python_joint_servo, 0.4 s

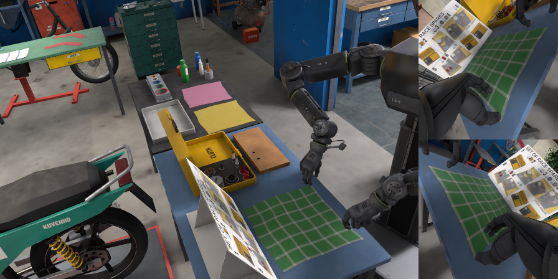R joints 75 53 -105 121 31 -62 81, 462 -162 55, -5 -1 -100, 99 13 -5, 41, tips 12 13 105, 20 66 106, 5 66 106, -9 34 55, -18 34 49. L joints 92 33 -124 97 59 -28 46, 536 80 52, -4 3 -100, -76 65 5, 40, tips 13 -13 105, 20 -65 105, 5 -66 105, -8 -34 56, -18 -33 50. Torso joints 740. Base. Camera 1314 459 993, -45 -69 -57, -79 61 -12
right.servo_j([1.306, 0.928, -1.841, 2.118, 0.539, -1.077, 1.406])
right.gripper.move(0.041)
right.move_thumb(0.012, 0.013, 0.105)
right.move_index(0.020, 0.066, 0.106)
right.move_middle(0.005, 0.066, 0.106)
right.move_ring(-0.009, 0.034, 0.055)
right.move_little(-0.018, 0.034, 0.049)
left.servo_j([1.605, 0.570, -2.162, 1.687, 1.029, -0.487, 0.795])
left.gripper.move(0.040)
left.move_thumb(0.013, -0.013, 0.105)
left.move_index(0.020, -0.065, 0.105)
left.move_middle(0.005, -0.066, 0.105)
left.move_ring(-0.008, -0.034, 0.056)
left.move_little(-0.018, -0.033, 0.050)
torso.move(0.740)
base.move(0.000, 0.000, 0.000)

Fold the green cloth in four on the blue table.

right.servo_j([1.224, 0.888, -1.876, 2.032, 0.438, -1.013, 1.458])
right.gripper.move(0.040)
right.move_thumb(0.013, 0.013, 0.105)
left.servo_j([1.497, 0.541, -2.158, 1.603, 0.934, -0.450, 0.832])
left.move_thumb(0.013, -0.013, 0.104)
